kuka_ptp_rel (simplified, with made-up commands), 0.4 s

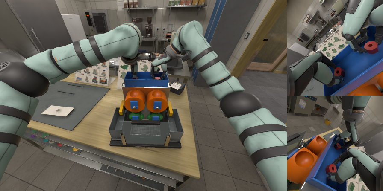R joints 89 30 -26 67 124 -119 12, 575 -48 325, 0 -1 -100, 20 98 -1, 12, tips 11 21 104, 14 54 105, 6 36 57. L joints 106 44 -64 89 106 -115 110, 575 62 326, 0 0 -100, -99 -13 0, 11, tips 13 -23 104, 12 -56 106, 5 -37 57. Torso joints 236. Base. Camera 157 3 552, 78 3 -63, 3 -100 0

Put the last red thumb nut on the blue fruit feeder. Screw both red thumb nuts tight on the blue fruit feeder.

R: PTP_REL {A1 1.50, A2 7.28, A3 -11.94, A4 18.83, A5 -20.19, A6 6.24, A7 50.05}
R: GRIP(0.0)
R: SET_middle({middle_x 0.0, middle_y 0.1, middle_z -1.8})
L: PTP_REL {A1 -13.28, A2 -0.18, A3 19.57, A4 -4.06, A5 4.42, A6 12.71, A7 -59.25}
L: GRIP(0.0)
L: SET_middle({middle_x 0.1, middle_y -0.1, middle_z -1.5})
